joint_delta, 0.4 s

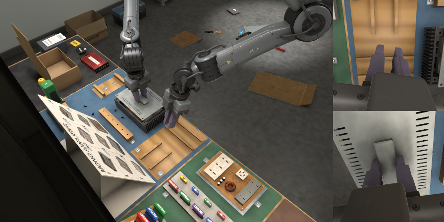R joints -5 9 -50 84 -6 -75 -33, 248 -11 87, 0 0 -100, 100 -1 0, 26. L joints -23 36 -33 108 -4 -52 40, 276 209 133, 33 -6 -94, -20 -98 0, 17. Torso joints 767. Base. Camera 645 677 868, -40 -53 -75, -74 66 -7

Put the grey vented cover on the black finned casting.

R508492496468499522498475 L500500501500499500501500 B500500500
